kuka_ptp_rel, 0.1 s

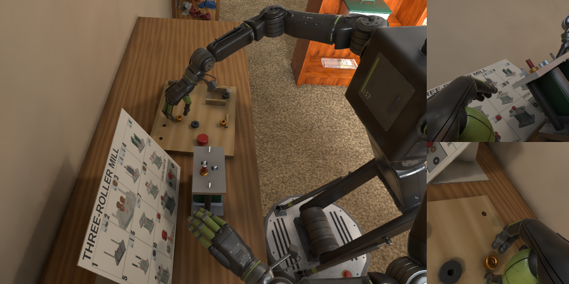R joints 76 47 -91 73 77 -40 11, 620 -279 53, -1 0 -100, 94 34 -1, 36, tips 15 21 125, 24 73 125, 7 72 125, -10 40 66, -21 39 59. L joints 27 40 -26 73 138 -45 -88, 581 206 107, 44 -67 -60, -42 44 -80, 96, tips 15 12 123, 21 -106 124, 4 -106 125, -13 -107 122, -28 -104 102. Torso joints 440. Base. Camera 668 555 839, -14 -65 -74, -99 16 5

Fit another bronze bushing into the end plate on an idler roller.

R: PTP_REL {A1 -0.06, A2 -0.15, A3 -0.04, A4 -0.08, A5 -0.13, A6 0.08, A7 0.14}
R: GRIP(36.3)
